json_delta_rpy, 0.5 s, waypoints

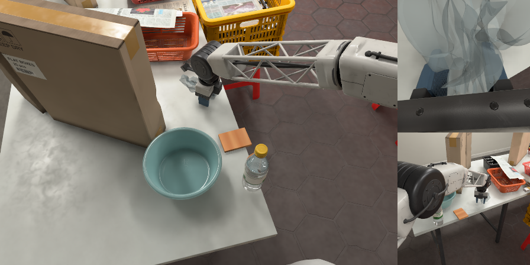R 1170 -224 766, 7 0 -100, 5 -100 0, 43. Camera 831 368 1597, 30 -45 -84, -87 -49 -4

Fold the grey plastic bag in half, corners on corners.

{"arm": {"position": {"x": 0.0, "y": -0.5, "z": 0.0}, "rotation": {"roll": 0.2, "pitch": 0.1, "yaw": 0.0}, "grip": 0.99}}
